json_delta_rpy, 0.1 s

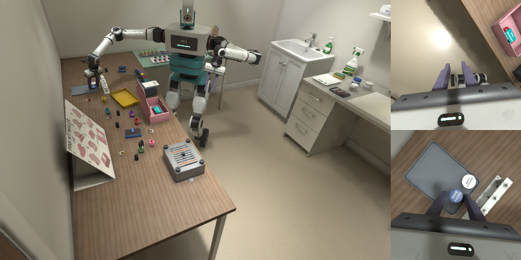R 410 -656 26, -9 -29 -95, -95 31 0, 58. L 422 266 191, 14 -14 -98, 15 -97 16, 36. Base. Camera 1764 490 953, -75 -17 -64, -26 96 5

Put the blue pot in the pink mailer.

{"right": {"grip": 0.43}}
